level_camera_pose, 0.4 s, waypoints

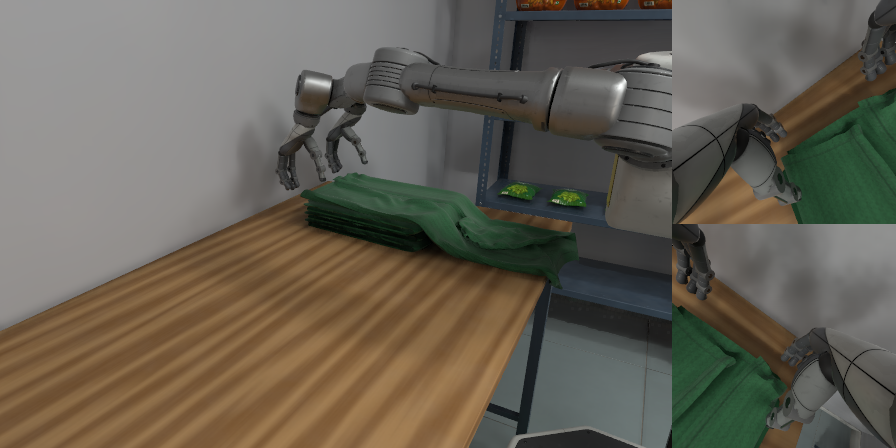R 36 369 1437, 30 93 -19, -80 36 49, 81, tips 11 3 134, 25 100 136, 7 100 135, -12 101 131. L -71 367 1271, 30 94 -18, 80 -35 -49, 79, tips 11 -5 134, 25 -100 136, 7 -101 135, -12 -101 132. Base. Camera 475, 0 36 93, 100 0 0
R509592609530593481420536549081t500500500i500500500m500500500r500500500 L482592568530594482580465451079t500500500i500500500m500500500r500500500 B500500500

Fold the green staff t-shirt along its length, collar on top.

R508597609531593480421537549076t500502500i500497500m500496500r500497500 L481597568531593481580464452075i500502500m500503500r500503500
